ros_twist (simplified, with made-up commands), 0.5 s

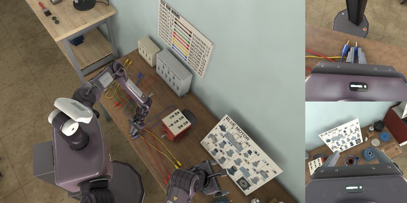R 570 -251 525, 68 0 -73, 0 -100 0, 110. L 271 245 15, -43 -25 -87, -50 86 0, 11. Base. Camera 251 -364 1520, 13 47 -87, 96 -26 0

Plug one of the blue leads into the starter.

right_twist: {linear: {x: 0.000, y: 0.000, z: 0.000}, angular: {x: 0.00, y: 0.00, z: 0.00}}
right_gripper: {position: 0.110}
left_twist: {linear: {x: 0.004, y: 0.003, z: 0.056}, angular: {x: 0.04, y: -0.01, z: 0.07}}
left_gripper: {position: 0.000}
cmd_vel: {linear: {x: 0.000, y: 0.000}, angular: {z: 0.000}}
